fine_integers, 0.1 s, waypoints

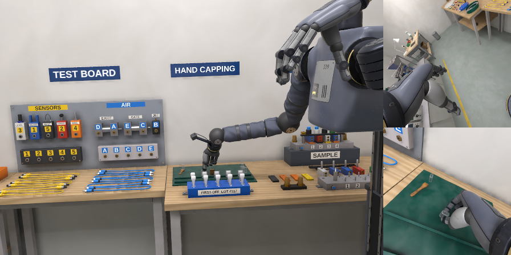R 426 -615 23, 24 -1 -97, -5 -100 0, 2, tips 15 35 125, 16 59 126, 7 44 75, -10 40 66, -21 39 59. L 291 365 485, 0 0 -100, -100 0 0, 96, tips 15 12 123, 21 -106 124, 4 -106 125, -13 -107 122, -28 -104 102. Base. Camera 539 986 505, -4 -99 -17, -100 4 -4
42568,-61534,2333,31130,-796,3786,160,1518,3499,12478,1561,5932,12588,655,4386,7454,-1024,4016,6577,-2120,3880,5946,29141,36543,48511,-22215,22208,1,9600,1501,1199,12308,2112,-10567,12423,400,-10620,12530,-1257,-10690,12154,-2816,-10436,10223,0,0,0

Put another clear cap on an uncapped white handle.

42566,-61540,2309,31067,-654,3854,47,1520,3833,12439,1661,5518,12545,655,4386,7354,-1030,4011,6565,-2157,3869,5961,29093,36621,48493,-22220,22206,-3,9600,1501,1196,12309,2112,-10564,12424,401,-10618,12530,-1257,-10691,12154,-2817,-10435,10223,-4,-1,2
